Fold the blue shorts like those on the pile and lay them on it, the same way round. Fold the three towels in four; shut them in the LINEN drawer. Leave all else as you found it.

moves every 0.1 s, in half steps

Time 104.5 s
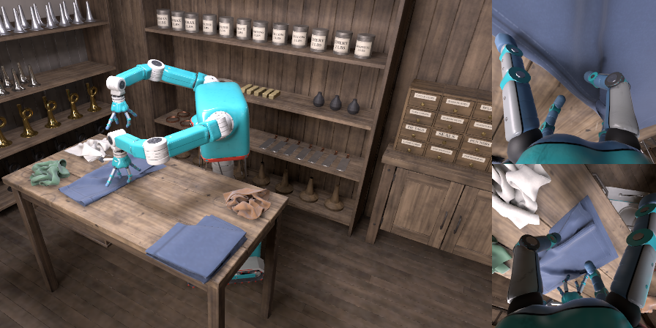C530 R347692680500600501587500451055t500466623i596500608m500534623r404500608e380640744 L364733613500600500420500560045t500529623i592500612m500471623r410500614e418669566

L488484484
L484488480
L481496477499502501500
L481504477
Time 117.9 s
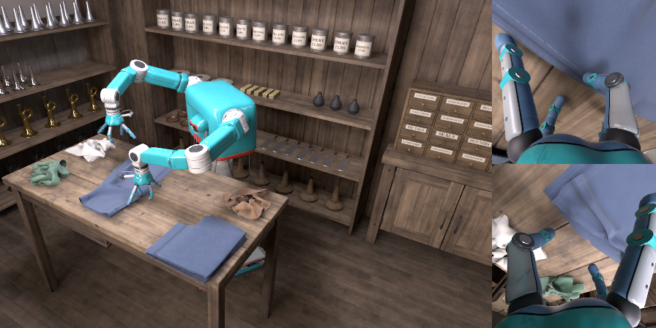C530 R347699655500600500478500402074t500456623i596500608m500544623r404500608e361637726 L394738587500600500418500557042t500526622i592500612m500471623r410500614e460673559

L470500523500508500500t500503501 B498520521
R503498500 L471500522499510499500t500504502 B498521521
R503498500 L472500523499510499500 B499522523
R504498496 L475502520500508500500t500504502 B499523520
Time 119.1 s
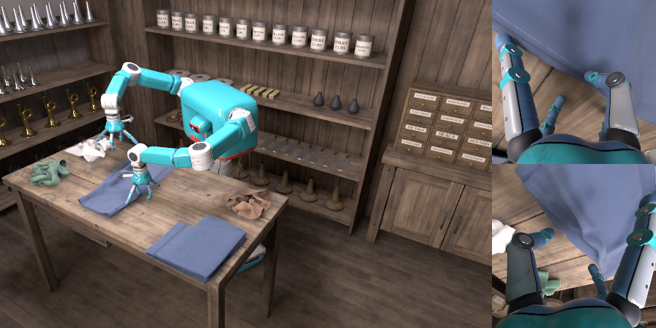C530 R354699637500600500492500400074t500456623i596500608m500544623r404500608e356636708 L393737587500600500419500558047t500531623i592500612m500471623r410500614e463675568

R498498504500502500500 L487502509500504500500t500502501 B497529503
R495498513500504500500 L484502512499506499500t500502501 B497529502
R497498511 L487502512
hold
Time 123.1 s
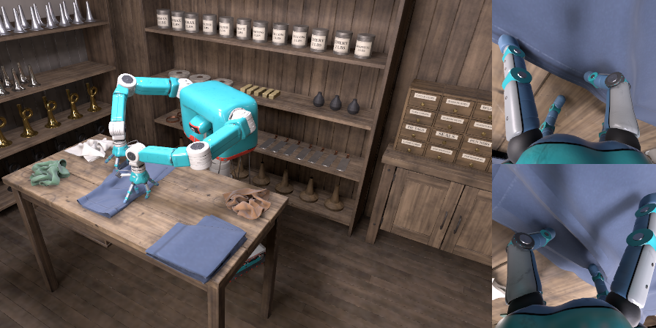C530 R353736645500600500477500403074t500456623i596500608m500544623r404500608e349651710 L390737589500600500420500560045t500529623i590500614m500471623r409500613e460675570

R501506501
R501506501
R503508500
R501496501
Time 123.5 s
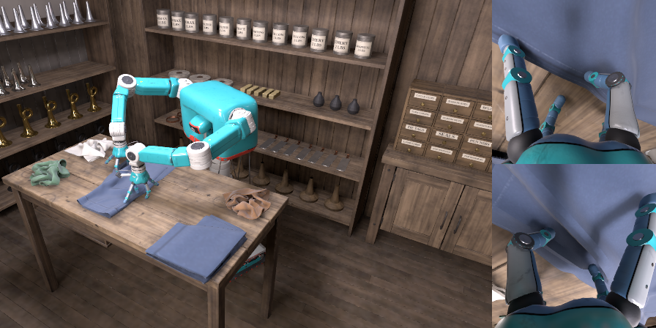C530 R353737645500600500477500403074t500456623i596500608m500544623r404500608e349652710 L390737589500600500420500560045t500529623i590500614m500471623r409500613e460675570

R501496501500500500500
hold
Rm500501500
hold
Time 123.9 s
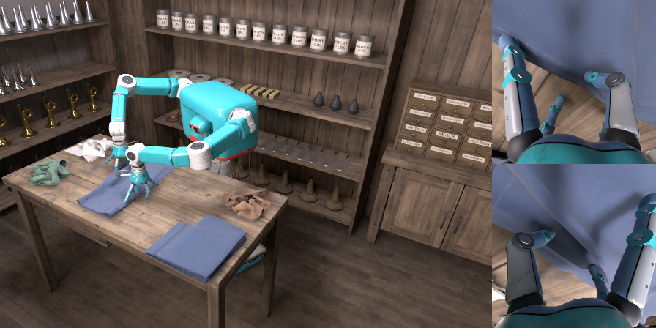C530 R353737645500600500477500403075t500456623i596500608m500544623r404500608e349652710 L390737589500600500420500560045t500529623i590500614m500471623r409500613e460675570

Lt500499500
hold
Rm500501501
Lt500500501
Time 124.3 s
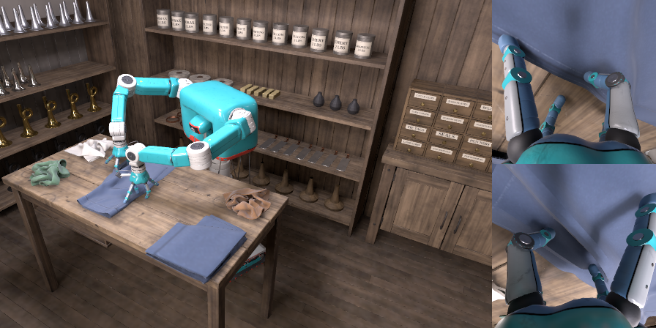C530 R353737645500600500477500403075t500456623i596500608m500544623r404500608e349652710 L390737589500600500420500560044t500529623i590500614m500471623r409500613e460675570

hold
R501500501
hold
hold
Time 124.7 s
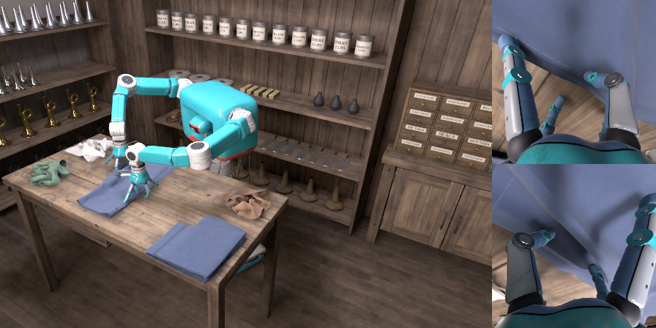C530 R353737645500600500477500403075t500456623i596500608m500544624r404500608e349652711 L390737589499600500420500560044t500529624i590500614m500471623r409500613e460675570

Rm500501500 Lt500501500
R500500503
R497500503
R494500505
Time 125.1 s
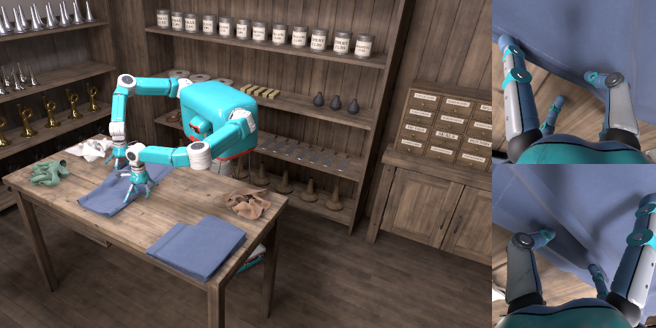C530 R353737645500600500477500403075t500456623i596500608m500544623r404500608e349652711 L390737589499600500420500560045t500529623i590500614m500471623r409500613e460675570

R488500508 Lt500501500
R486500511
R484500512
R481500512m500499500
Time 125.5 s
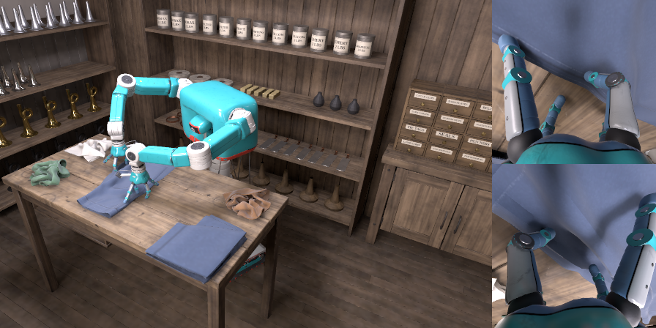C530 R350737647500600500477500403076t500456623i596500608m500545623r404500608e348652713 L390737589500600500420500560045t500529623i590500614m500471623r409500613e460675570

R481500512
R481500512
R481500512
R481502512m500498500
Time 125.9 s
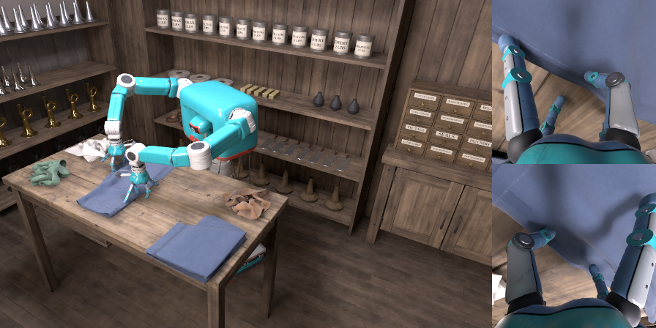C530 R346737649500600500477500403076t500456623i596500608m500545623r404500608e347653715 L390737589500600500420500560045t500529623i590500614m500471623r409500613e460675570

R483500514 Lt500500499
R483500514
R481502512
R481500512
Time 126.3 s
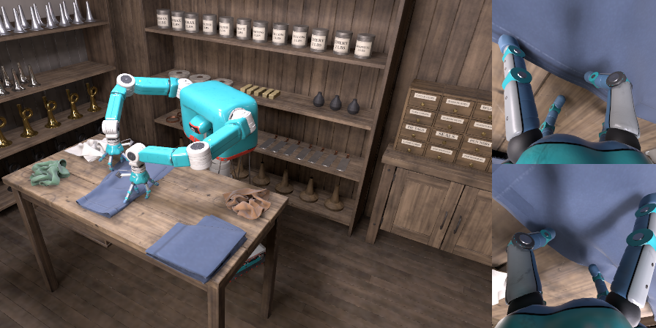C530 R343737651500600500477500403075t500456623i596500608m500545623r404500608e346653717 L390737589500600500420500560045t500529622i590500614m500471623r409500613e460675570

R484500512m500498500 Lt500500501
R488500508
R494500505
R496500504
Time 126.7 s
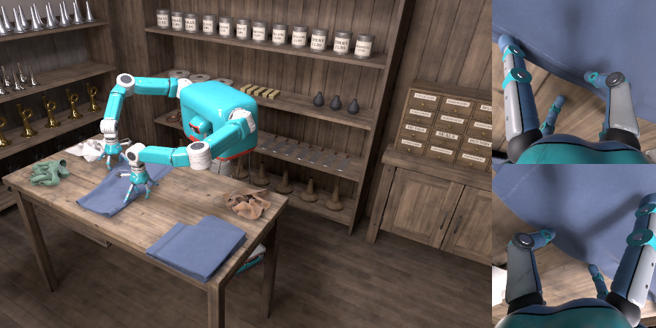C530 R340737652500600500477500403074t500456623i596500608m500544623r404500608e346654718 L390737589500600500420500560045t500529623i590500614m500471623r409500613e460675570

hold
Rt500499500
hold
R501496501
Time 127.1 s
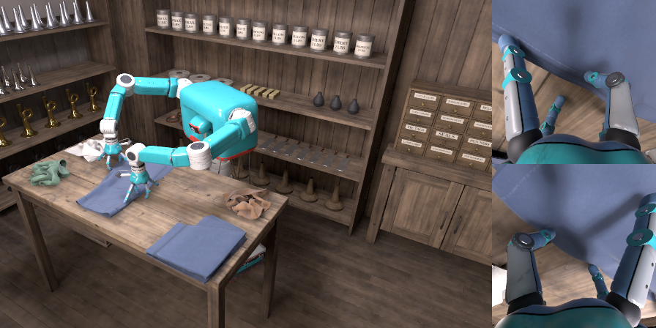C530 R340737653500600500477500403074t500456623i596500608m500543623r404500608e345654718 L390737589500600500420500560045t500529623i590500614m500471623r409500613e460675570

R501484501
R501466499m500500499
R510446490497502500500m500501500
R522432479497504503500
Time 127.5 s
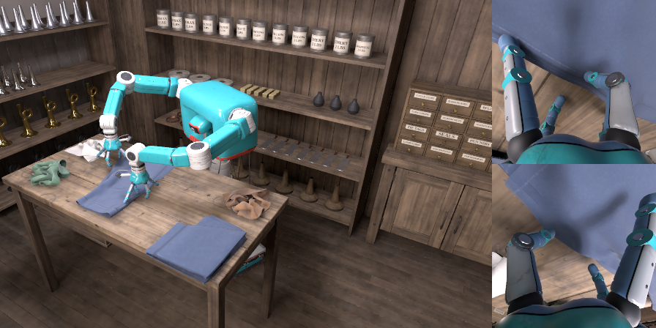C530 R341729651500600499476499403074t500455623i596500608m500543623r404500608e346650719 L390737589500600500420500560045t500529623i590500614m500471623r409500613e460675570

R532430470496506504500
R537434463494506505500e518460481 Lt500501501
R539436460493506507500e520458478
R539436460493508507500e522460477
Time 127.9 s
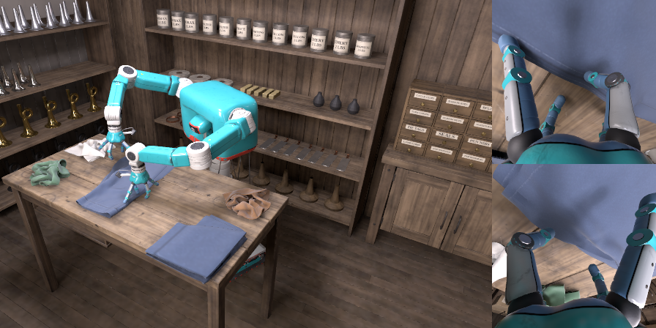C530 R349715643495600495471493404075t500455623i596500608m500544623r404500608e349642716 L390737589500600500420500560045t500529624i590500614m500471623r409500613e460675570

R539436460494508505500
R539436463494506505500 L501498501
R534448469494504505500 Lt500501500
R525460477496504504500
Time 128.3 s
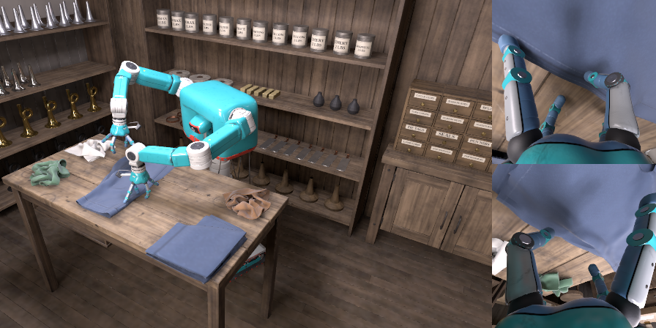C530 R357704636491599491468488406075t500455623i596500608m500544623r404500608e354635711 L390737589500600500420500560045t500529624i590500614m500471623r409500613e460675570

R513476488
R506490495
hold
hold
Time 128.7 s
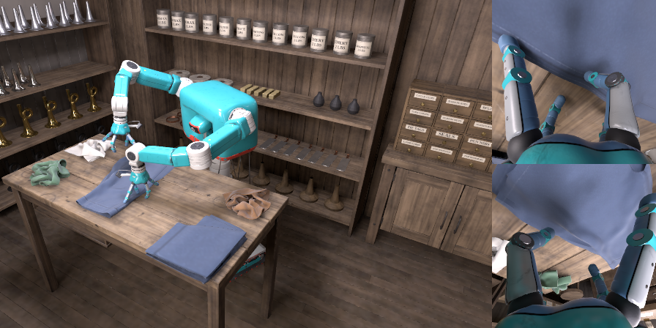C530 R358702634490599491467488406075t500455623i596500608m500544623r404500608e355634710 L390737589500600500420500560045t500529623i590500614m500471623r409500613e460675570

R497498503t500503500m500497500 L500484500500498500500t500503500m500498500
R494500503501502499500t500511500m500489500 L501470501500494500500t500504500m500497500
R491502503501504499500t500512500m500488500 L501456501500486500500t500503500
R490502501503504497500t500503499m500495499 L503452503500478500500t500501500
